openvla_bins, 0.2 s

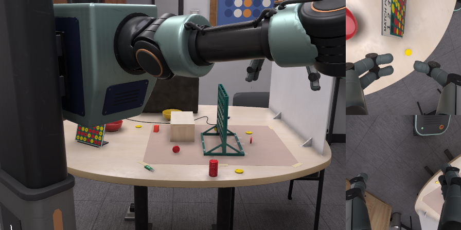R 239 -79 774, -1 96 28, -72 -20 66, 126, tips 0 -75 146, 12 74 147, -12 74 147. L -480 -75 1603, 13 99 9, -52 14 -84, 32, tips 0 25 130, 12 -24 130, -12 -24 131. Base. Camera 570, 0 -96 -28

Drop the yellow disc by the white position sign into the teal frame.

128 128 128 128 128 128 255 128 128 128 128 128 128 128 128 128 100 148 132 137 125 146 64 128 128 128 128 128 128 128 128 128 128 128 128
